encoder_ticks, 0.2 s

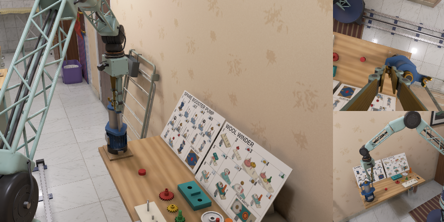R joints -9 44 81 -1 55 50, 912 143 290, 0 -1 -100, 65 76 -1, 17. Torso joints 156. Base. Camera -425 -557 913, 87 29 -40, 32 -95 0
1941,2547,2972,2041,2674,2620,17,156,0,0,2048

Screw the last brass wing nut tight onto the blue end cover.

1942,2549,2967,2048,2681,2848,10,156,0,0,2048
